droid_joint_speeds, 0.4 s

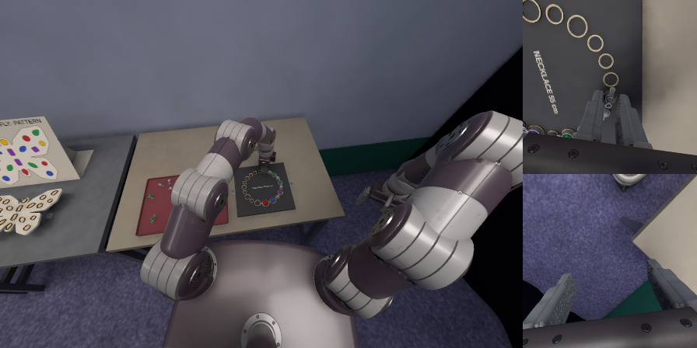R joints 37 16 29 108 0 26 -13, 327 -391 137, 0 1 -100, 43 91 0, 94. L joints -19 58 18 60 0 44 -75, 542 25 42, -1 0 -100, 100 -7 -1, 20. Torso joints 748. Base. Camera 14 3 791, 55 4 -83, 7 -100 0

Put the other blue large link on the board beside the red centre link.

[0.00, 0.00, 0.00, 0.00, 0.00, 0.00, 0.00, 0.00, 0.26, -0.36, 0.18, 0.38, 0.00, -0.21, 0.32, 0.65, 0.000, 0.000, 0.000, 0.000]
